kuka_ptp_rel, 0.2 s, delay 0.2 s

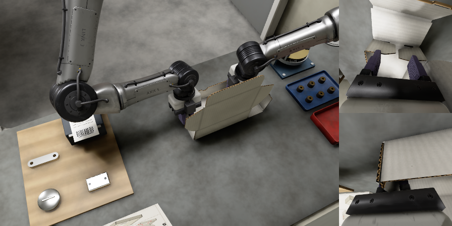R joints 42 33 -102 118 18 -83 98, 298 -99 29, 30 -2 -95, 1 100 -2, 17. L joints 69 28 -121 119 51 -67 15, 304 95 72, 0 0 -100, 100 0 0, 66. Torso joints 469. Base. Camera 715 -378 866, -46 24 -85, 43 90 2

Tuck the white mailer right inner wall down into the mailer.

R: PTP_REL {A1 0.32, A2 -0.03, A3 -0.52, A4 0.11, A5 0.05, A6 0.08, A7 0.51}
R: GRIP(7.0)
L: GRIP(66.3)
